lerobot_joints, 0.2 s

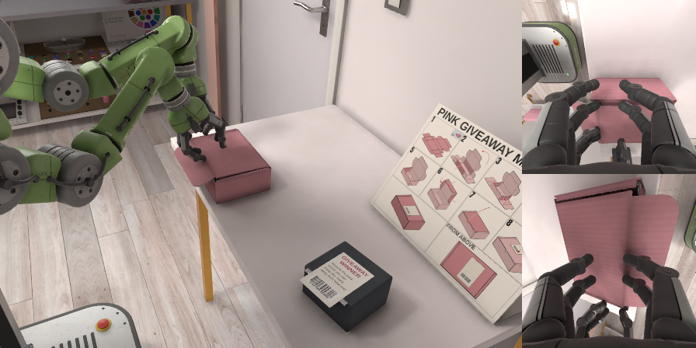R joints -41 -11 55 70 125 115 -1, 494 67 835, 43 0 -90, -90 1 -43, 41, tips 19 -29 147, 18 28 146, -18 28 146, -18 -29 147. L joints 8 -11 64 56 73 -142 -129, 498 191 816, 1 -27 -96, 100 -2 1, 28, tips 18 22 147, 18 -22 147, -18 -22 147, -18 23 147. Torso joints 645. Base. Camera 179 -847 1434, 37 73 -58, 90 -44 2
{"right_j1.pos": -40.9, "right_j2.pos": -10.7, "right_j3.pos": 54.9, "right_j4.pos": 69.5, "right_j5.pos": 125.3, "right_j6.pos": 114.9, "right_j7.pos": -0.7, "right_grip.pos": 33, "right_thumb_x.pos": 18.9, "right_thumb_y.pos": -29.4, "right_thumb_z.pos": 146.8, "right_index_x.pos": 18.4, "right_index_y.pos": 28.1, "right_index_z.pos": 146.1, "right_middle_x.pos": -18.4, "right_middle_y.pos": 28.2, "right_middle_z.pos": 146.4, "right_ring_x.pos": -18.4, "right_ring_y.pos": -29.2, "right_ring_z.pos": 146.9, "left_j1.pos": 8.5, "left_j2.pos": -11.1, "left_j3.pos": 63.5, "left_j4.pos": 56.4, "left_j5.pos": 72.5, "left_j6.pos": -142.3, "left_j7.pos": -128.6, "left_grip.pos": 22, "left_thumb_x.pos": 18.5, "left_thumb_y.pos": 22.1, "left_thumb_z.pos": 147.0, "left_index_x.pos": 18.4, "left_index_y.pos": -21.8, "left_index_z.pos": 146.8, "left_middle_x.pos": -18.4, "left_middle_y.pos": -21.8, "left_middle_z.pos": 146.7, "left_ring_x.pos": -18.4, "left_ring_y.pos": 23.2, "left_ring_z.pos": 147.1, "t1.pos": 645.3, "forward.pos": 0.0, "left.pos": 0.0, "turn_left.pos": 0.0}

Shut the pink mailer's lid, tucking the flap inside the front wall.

{"right_j1.pos": -40.5, "right_j2.pos": -10.5, "right_j3.pos": 57.1, "right_j4.pos": 69.0, "right_j5.pos": 124.1, "right_j6.pos": 118.0, "right_j7.pos": -3.2, "right_grip.pos": 28, "right_thumb_x.pos": 18.9, "right_thumb_y.pos": -29.4, "right_thumb_z.pos": 146.8, "right_index_x.pos": 18.4, "right_index_y.pos": 22.7, "right_index_z.pos": 145.0, "right_middle_x.pos": -18.4, "right_middle_y.pos": 22.7, "right_middle_z.pos": 145.3, "right_ring_x.pos": -18.4, "right_ring_y.pos": -29.2, "right_ring_z.pos": 146.8, "left_j1.pos": 7.9, "left_j2.pos": -10.7, "left_j3.pos": 61.4, "left_j4.pos": 56.8, "left_j5.pos": 70.5, "left_j6.pos": -141.0, "left_j7.pos": -129.5, "left_grip.pos": 23, "left_thumb_x.pos": 18.5, "left_thumb_y.pos": 22.3, "left_thumb_z.pos": 147.0, "left_index_x.pos": 18.4, "left_index_y.pos": -22.2, "left_index_z.pos": 147.0, "left_middle_x.pos": -18.4, "left_middle_y.pos": -28.5, "left_middle_z.pos": 149.6, "left_ring_x.pos": -18.4, "left_ring_y.pos": 30.2, "left_ring_z.pos": 149.1, "t1.pos": 644.5, "forward.pos": -0.1, "left.pos": 0.0, "turn_left.pos": 0.0}
